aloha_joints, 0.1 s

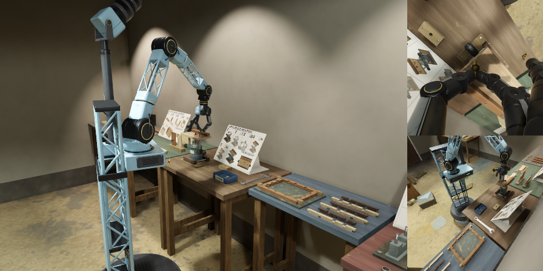R joints -36 24 -4 107 7 50 -120, 571 346 1122, -4 5 -100, -84 53 6, 0, tips 0 -12 175, 30 97 175, 0 10 177, -30 97 176. Torso joints 590. Base. Camera -189 -1561 1564, 36 90 -23, 93 -38 -1
[-0.623, 0.423, -0.068, 1.865, 0.117, 0.866, -2.093, 0.00, 0.000, -0.012, 0.175, 0.030, 0.097, 0.175, 0.000, 0.010, 0.177, -0.030, 0.097, 0.176, 0.590, 0.000, 0.000, 0.000]

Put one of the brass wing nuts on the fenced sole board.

[-0.700, 0.445, -0.106, 1.823, 0.155, 0.873, -1.927, 0.00, 0.000, -0.003, 0.171, 0.030, 0.095, 0.176, 0.000, -0.003, 0.172, -0.030, 0.095, 0.176, 0.590, 0.000, 0.000, 0.000]
